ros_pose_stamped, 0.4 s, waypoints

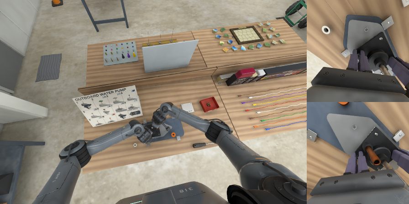R 359 -71 80, -3 4 -100, -73 68 5, 9. L 285 23 79, 3 -5 -100, 66 -75 5, 9. Base. Head -12 69. Camera 215 -11 966, 36 -7 -93, -20 -98 0
right_pose: {position: {x: 0.3593, y: -0.0715, z: 0.0801}, orientation: {x: 0.397, y: -0.918, z: -0.024, w: 0.006}}
right_gripper: {position: 0.0093}
left_pose: {position: {x: 0.2846, y: 0.0226, z: 0.0795}, orientation: {x: 0.935, y: 0.353, z: 0.006, w: 0.027}}
left_gripper: {position: 0.0093}
base: {forward: 0.0000, left: 0.0000, turn_left: 0.000}
head: {pan: -0.202, tilt: 1.200}

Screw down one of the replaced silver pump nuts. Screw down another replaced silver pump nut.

right_pose: {position: {x: 0.3591, y: -0.0719, z: 0.0805}, orientation: {x: -0.019, y: -0.999, z: -0.019, w: 0.019}}
right_gripper: {position: 0.0064}
left_pose: {position: {x: 0.2839, y: 0.0221, z: 0.0807}, orientation: {x: 0.997, y: -0.066, z: 0.019, w: 0.022}}
left_gripper: {position: 0.0072}
base: {forward: 0.0000, left: -0.0001, turn_left: 0.000}
